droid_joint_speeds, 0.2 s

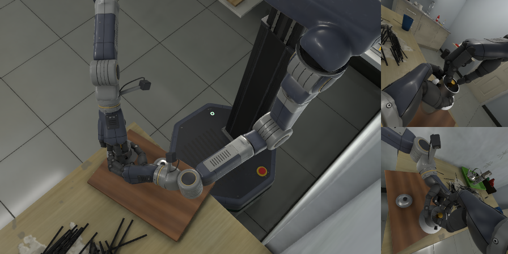R joints 32 76 -98 85 84 -45 -12, 510 -22 172, 0 -1 -100, 45 90 -1, 21, tips 15 29 125, 24 64 125, 6 65 125, -10 41 65, -22 40 59. L joints -1 11 -2 72 77 -56 -9, 509 -16 130, -12 -94 -31, -99 12 0, 50, tips 15 -14 125, 24 -79 126, 6 -80 125, -10 -42 56, -22 -42 51. Torso joints 623. Base. Camera 758 473 1363, -34 -31 -89, -79 60 9

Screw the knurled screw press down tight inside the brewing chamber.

[-0.19, -0.20, 0.41, -0.63, 1.01, -0.71, -2.23, 0.78, 0.000, 0.000, 0.000, 0.000, 0.000, 0.000, 0.000, 0.000, 0.000, 0.000, 0.000, 0.000, 0.004, -0.005, 0.004, 0.00, 0.00, 0.00, 0.00, 0.00, 0.00, 0.00, 0.63, 0.000, 0.000, 0.000, 0.000, 0.000, 0.000, 0.000, 0.000, 0.000, 0.000, 0.000, 0.000, 0.000, 0.000, 0.000, 0.000, 0.000, 0.000, 0.00]
